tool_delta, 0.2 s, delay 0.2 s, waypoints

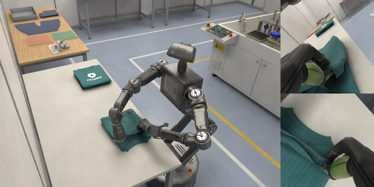R -114 1214 1176, -20 90 38, 48 43 -77, 0, tips 17 39 124, 21 56 126, 6 53 126, -13 47 121, -28 49 110. L 45 1212 1271, -20 90 38, 47 43 -77, 0, tips 16 -43 122, 21 -57 127, 3 -54 125, -13 -47 122, -28 -49 109. Base. Camera 1274, 1 58 81, 100 -2 0

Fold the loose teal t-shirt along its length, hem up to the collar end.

R499505500500500500499t503537478i499475488m500488493l500502500 L500504501500500500500t505466480i499526488m501512494r500500500l500499500 B500500500
